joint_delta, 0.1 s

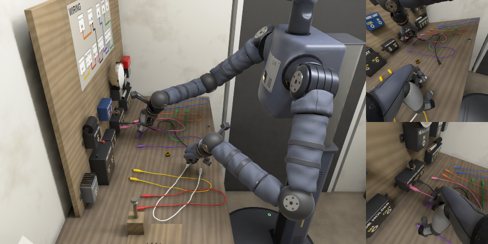R joints 44 18 -55 81 9 -98 137, 628 -157 67, 41 20 -89, 10 -98 -17, 27, tips 17 17 107, 17 76 109, 6 43 74, -10 40 66, -21 39 60. L joints 11 37 -43 121 46 -60 14, 360 50 47, -23 -25 -94, -74 67 1, 15, tips 17 -25 107, 17 -68 108, 6 -43 74, -10 -40 66, -21 -39 59. Torso joints 752. Base. Camera 466 983 781, -3 -86 -51, -100 3 1

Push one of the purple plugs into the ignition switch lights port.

R479540473554476539469491t501506499i500496499m500501500r500500500l501500499 L499501500501499501500500t501500500i500499500m500500499l500500500 B500500500
